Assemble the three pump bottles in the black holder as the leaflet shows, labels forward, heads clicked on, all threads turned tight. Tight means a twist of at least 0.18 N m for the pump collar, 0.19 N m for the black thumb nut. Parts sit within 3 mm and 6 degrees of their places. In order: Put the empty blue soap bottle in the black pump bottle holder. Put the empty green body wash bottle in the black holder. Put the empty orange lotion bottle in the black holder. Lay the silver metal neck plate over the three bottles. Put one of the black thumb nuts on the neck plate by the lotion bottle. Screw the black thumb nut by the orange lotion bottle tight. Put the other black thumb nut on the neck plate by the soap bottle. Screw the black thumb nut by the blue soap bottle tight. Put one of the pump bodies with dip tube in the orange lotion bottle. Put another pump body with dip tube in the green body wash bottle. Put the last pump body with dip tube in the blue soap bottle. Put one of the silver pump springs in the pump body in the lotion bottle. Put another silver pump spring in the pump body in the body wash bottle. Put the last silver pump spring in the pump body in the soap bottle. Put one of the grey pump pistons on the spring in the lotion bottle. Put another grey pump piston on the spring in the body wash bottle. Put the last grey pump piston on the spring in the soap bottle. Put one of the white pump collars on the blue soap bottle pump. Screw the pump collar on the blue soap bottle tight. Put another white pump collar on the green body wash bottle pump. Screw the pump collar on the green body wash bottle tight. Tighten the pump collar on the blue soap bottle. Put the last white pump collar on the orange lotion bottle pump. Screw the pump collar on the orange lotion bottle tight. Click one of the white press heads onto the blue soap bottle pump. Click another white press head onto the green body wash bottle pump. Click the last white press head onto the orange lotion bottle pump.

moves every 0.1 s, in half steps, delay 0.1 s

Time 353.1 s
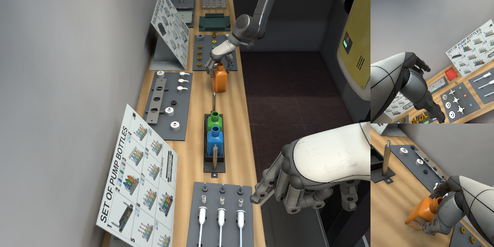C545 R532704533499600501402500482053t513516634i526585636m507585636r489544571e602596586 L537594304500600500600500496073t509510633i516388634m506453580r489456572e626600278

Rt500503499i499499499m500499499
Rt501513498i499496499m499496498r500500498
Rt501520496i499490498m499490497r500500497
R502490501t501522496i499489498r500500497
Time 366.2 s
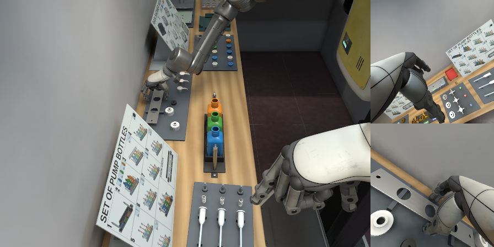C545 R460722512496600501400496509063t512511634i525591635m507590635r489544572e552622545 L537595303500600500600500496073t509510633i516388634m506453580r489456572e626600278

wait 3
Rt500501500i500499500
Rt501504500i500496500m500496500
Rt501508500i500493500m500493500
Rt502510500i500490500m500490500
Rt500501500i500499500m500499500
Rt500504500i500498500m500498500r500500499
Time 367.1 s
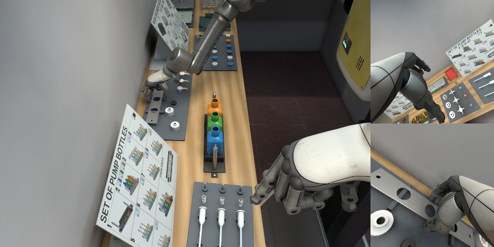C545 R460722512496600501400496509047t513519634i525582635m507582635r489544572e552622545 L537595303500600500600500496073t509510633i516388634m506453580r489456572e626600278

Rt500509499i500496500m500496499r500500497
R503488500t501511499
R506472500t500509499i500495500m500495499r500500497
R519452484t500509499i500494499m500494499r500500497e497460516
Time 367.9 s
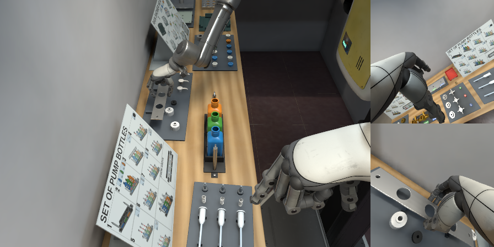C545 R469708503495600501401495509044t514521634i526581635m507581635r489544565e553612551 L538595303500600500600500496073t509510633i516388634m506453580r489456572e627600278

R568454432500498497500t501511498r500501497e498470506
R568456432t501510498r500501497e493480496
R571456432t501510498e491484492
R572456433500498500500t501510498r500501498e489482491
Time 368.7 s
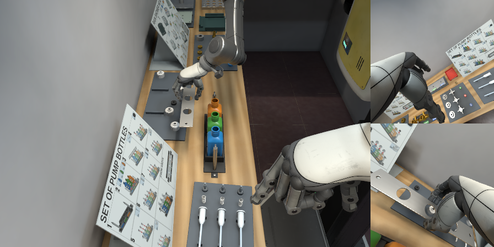C545 R500689471495600500400495507044t514521634i525581635m507581635r489546560e549604549 L537595303500600500600500496073t509510633i516388634m506453580r489456572e626600278

R574470429501498498500t501511498
R574480429t501511498m499495499
R574492429t501510498
R561510444t501510498e477532447
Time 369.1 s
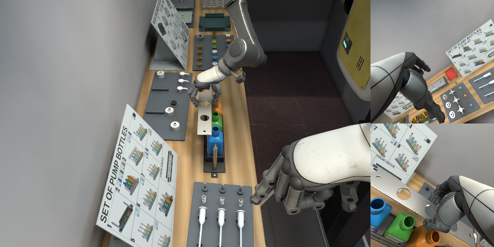C545 R514684458496600501400495506044t514521634i525581635m507581635r489546560e545606542 L537595303500600500600500496073t509510633i516388634m506453580r489456572e626600278

R534526469t501510498e487528463
R515524489t501511499
R506510500498498499500t500511499
Rt500511499
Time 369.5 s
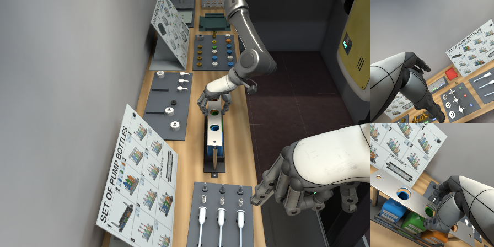C545 R520689451496600501400496506044t514521634i525581635m507581635r489546560e542612534 L537595303500600500600500496073t509510633i516388634m506453580r489456572e626600278

Rt500511498
Rt500511498
Rt500511498
Rt500510498
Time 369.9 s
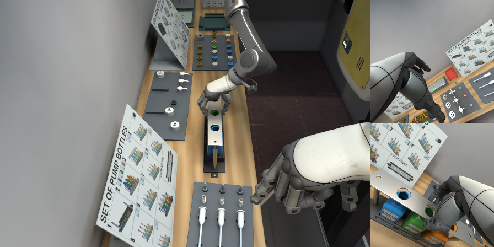C545 R520689451496600500400496505044t514521634i525581635m507581635r489546560e542612534 L537595303500600500600500496073t509510633i516388634m506453580r489456572e626600278

Rt500510498m500495499
R503498503t500511498
Rt500511498
Rt500511498
Rt500510498
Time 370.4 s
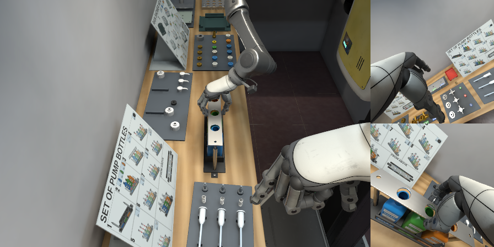C545 R520689451496600500400496505044t514521634i525581635m507581635r489546560e542612534 L537595303500600500600500496073t509510633i516388634m506453580r489456572e626600278

Rt500510498
Rt500510498
R505504504t500511499
R506508505497500500500t500511499
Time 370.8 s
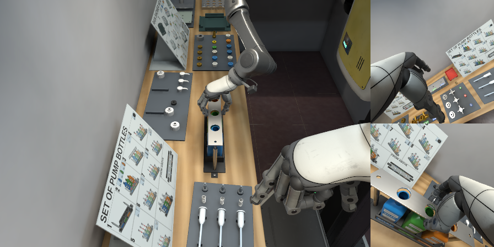C545 R520689451496600500400496505044t514521634i525581635m507581635r489546560e542612534 L537595303500600500600500496073t509510633i516388634m506453580r489456572e626600278

R505512504t500511499
R502514504t500511498
R503512503t500511498
R502508501t500511498
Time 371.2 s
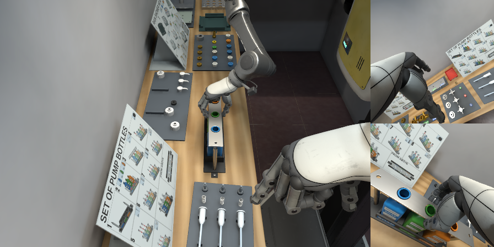C545 R521692451496600499400496505044t514521634i525581635m507581635r489546560e543615535 L537595303500600500600500496073t509510633i516388634m506453580r489456572e626600278

R502504501t500510498
Rt500510498
Rt500510498
Rt500511498
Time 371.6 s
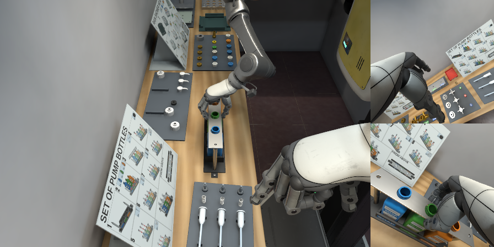C545 R521693451496600499400496505044t514521634i525581635m507581635r489546560e544616535 L537595303500600500600500496073t509510633i516388634m506453580r489456572e626600278

Rt499511498
Rt499510498
Rt499510498
Rt499510498
Rt499511498
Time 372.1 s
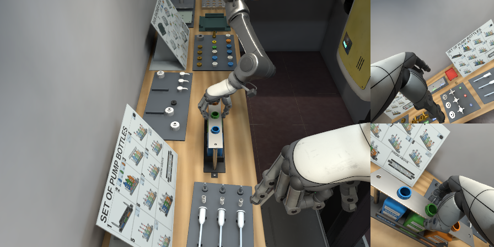C545 R521693451496600499400496505044t514521634i525581635m507581635r489546560e544616535 L537595303500600500600500496073t509510633i516388634m506453580r489456572e626600278

Rt499511499
R503500503t499510499
R502506501t499510498
R503512500t499511498
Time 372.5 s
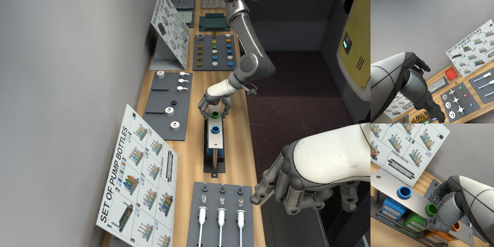C545 R521694451496600499400496505044t514521634i525581635m507581635r489546560e544616535 L537595303500600500600500496073t509510633i516388634m506453580r489456572e626600278

R504512501t499511498i500495499e498504493
R503508503t499511498
Rt499510498
Rt499511498
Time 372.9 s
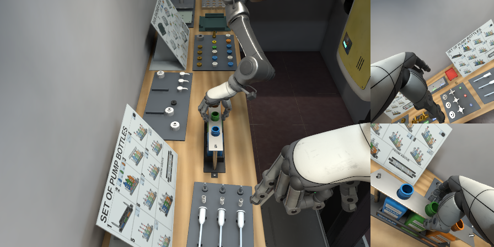C545 R521696451496600499400496505044t514521634i526581635m507581635r489546560e544617534 L537595303500600500600500496073t509510633i516388634m506453580r489456572e626600278

Rt499511499
Rt499511499
Rt499511499
Rt499511498
Rt499511498
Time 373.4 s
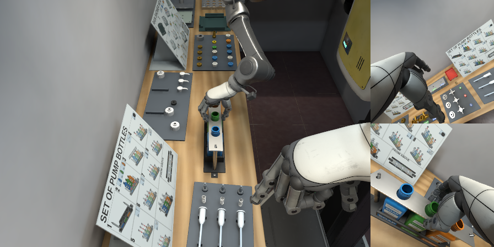C545 R521696451496600499400496505044t514521634i526581635m507581635r489546560e544617534 L537595303500600500600500496073t509510633i516388634m506453580r489456572e626600278

Rt499511498
Rt499511498
Rt499511498
Rt499510498
R502500501t499505499i500498500m500498499
Rt500500501i500501500m500501500
Rt500499500
Ri500501500m500501500
Rt500499500i500501500m500501500
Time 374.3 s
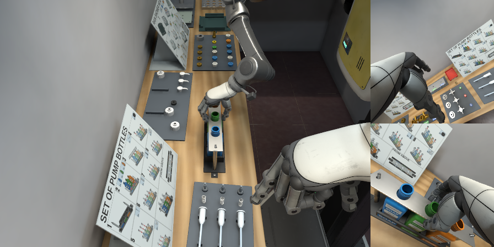C545 R521697451496600499400496505047t513519635i526582635m507582635r489546560e544617534 L537595303500600500600500496073t509510633i516388634m506453580r489456572e626600278

Rt500499500i500502500m500502500
Rt499494500i500505500m500505500r500499501
R503498503i500506500m500506500r500498505
Rr500499506
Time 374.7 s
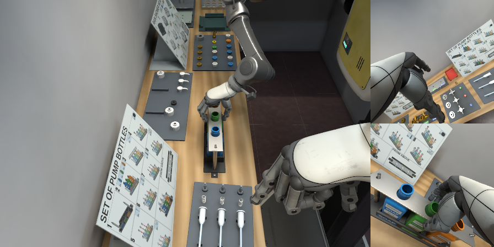C545 R521697451496600499400496505053t513516635i526585635m507586635r489546561e544617534 L537595303500600500600500496073t509510633i516388634m506453580r489456572e626600278

Rr500500507
Rr500499506
Rr500499505
Rr500499503
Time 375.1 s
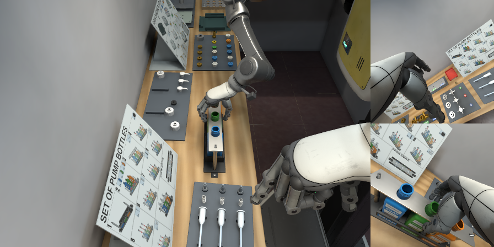C545 R521697451496600499400496505060t512513634i526589635m507589635r489544569e544617534 L537595303500600500600500496073t509510633i516388634m506453580r489456572e626600278

hold
R502496501
hold
hold
hold
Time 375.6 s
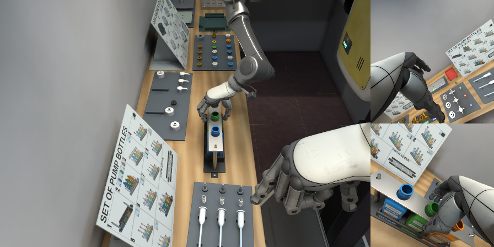C545 R521696451496600499400496505060t512513634i526589635m507589635r489544571e544617534 L537595303500600500600500496073t509510633i516388634m506453580r489456572e626600278

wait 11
R503496503
R503480503t501503500i500496500m500496500
R500460506t501507500i500493500m500493500
R489438519t502510500i500490500m500490500e496448520
R475428539501500498500t501504500i500495500m500495500
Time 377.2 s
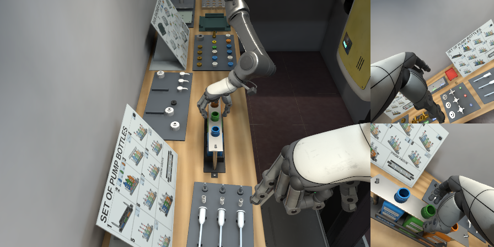C545 R520688453496600499400496506047t513519634i526582635m507582635r489544571e543611537 L537595303500600500600500496073t509510633i516388634m506453580r489456572e626600278

R457452563t501504500i500496500m500496500
R443486580
R438512586t501511498i499494499m500494498r500500498e534476555
R440526586500498500500t500502500i500499500m500499500r500499500e531482544
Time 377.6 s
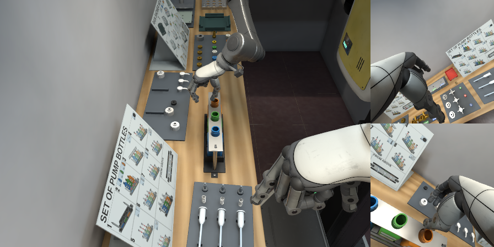C545 R510683466497600500400497505040t514522634i526578635m507578635r489544571e548603546 L538595303500600500600500496073t509510633i516388634m506453580r489456572e626600278

R443536583r500500501
R443542580500500500500r500500501
R444546578
R444550578500500500500e517512517
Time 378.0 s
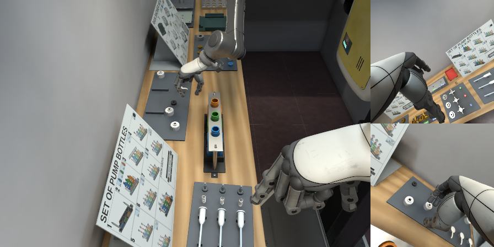C545 R495693486498600500400498505037t514524634i526577635m507578635r489543571e556602557 L537595303500600500600500496073t509510633i516388634m506453580r489456572e626600278

R448558577
R451564571500500500500
R457572563
R462574554e502546488
